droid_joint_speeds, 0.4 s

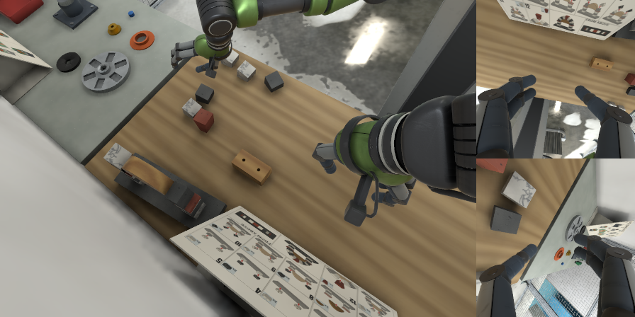R joints 34 1 97 -16 -93 11, 443 -563 145, 37 -67 -64, 59 -37 72, 57, tips 0 -38 145, 12 36 146, -12 37 147. L joints -21 24 100 36 -102 140, 530 -32 321, -12 -1 -99, 20 -98 -1, 60, tips 0 39 145, 12 -38 146, -12 -38 147. Torso joints 815. Base. Camera 722 -28 739, -23 -36 -91, -66 74 -13

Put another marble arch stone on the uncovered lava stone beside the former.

[0.34, 0.06, -0.10, -0.25, -0.32, -1.24, 0.54, 0.000, 0.000, 0.000, 0.000, 0.000, 0.000, 0.000, 0.000, 0.000, 0.00, 0.00, 0.00, 0.00, 0.00, 0.00, 0.52, 0.000, 0.000, 0.000, 0.000, 0.000, 0.000, 0.000, 0.000, 0.000, 0.000, 0.000, 0.000, 0.000]
